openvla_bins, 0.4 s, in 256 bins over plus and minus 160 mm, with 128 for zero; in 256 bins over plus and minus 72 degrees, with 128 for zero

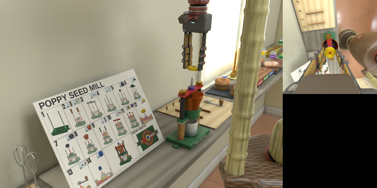R 194 -112 998, 0 93 36, 73 25 -64, 41. Base. Camera 564, -1 -93 -36

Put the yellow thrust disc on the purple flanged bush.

125 157 135 128 128 128 69 128 128 128
